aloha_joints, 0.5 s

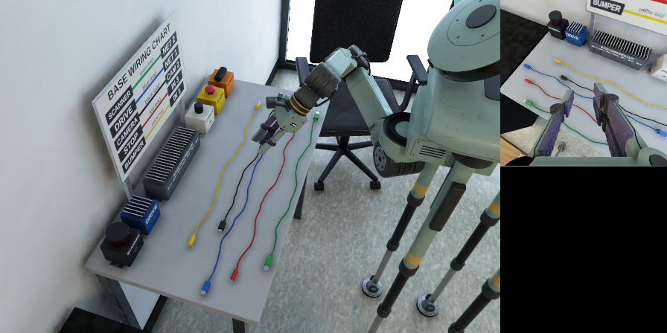R joints 61 97 -47 137 -82 91 54, 594 97 243, 53 28 -80, 46 -89 -1, 34. Torso joints 600. Base. Camera 350 918 1093, 22 -63 -74, -95 -32 0
[1.061, 1.689, -0.815, 2.399, -1.432, 1.583, 0.944, 0.28, 0.600, 0.000, 0.000, 0.000]

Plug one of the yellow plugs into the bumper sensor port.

[1.185, 1.704, -0.934, 2.410, -1.596, 1.643, 1.173, 0.28, 0.600, 0.000, 0.000, 0.000]
